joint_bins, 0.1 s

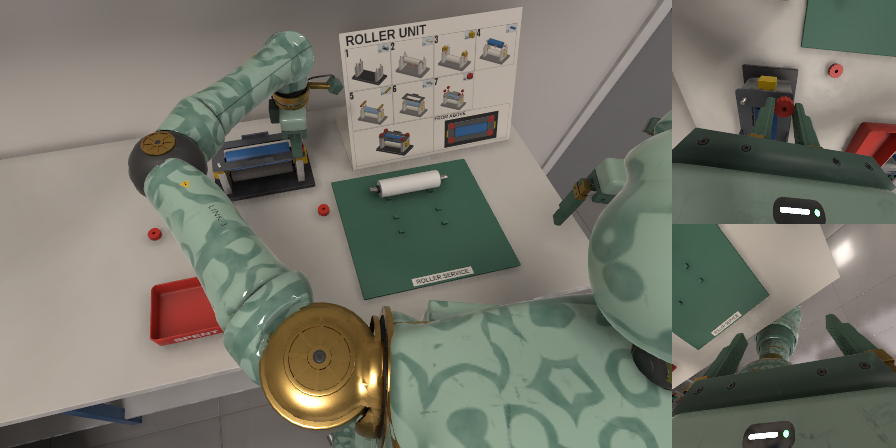R joints 108 49 -87 132 -115 115 -130, 350 -176 1067, 0 0 -100, -9 -100 0, 110. L joints 98 49 -95 77 125 -105 160, 558 347 982, -1 0 -100, -99 -16 1, 26. Torso joints 329. Base. Camera -5 225 1584, 52 3 -85, 7 -100 0

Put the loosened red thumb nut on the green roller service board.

128 128 128 128 128 128 128 255 132 128 128 129 132 124 130 0 128 128 128 128
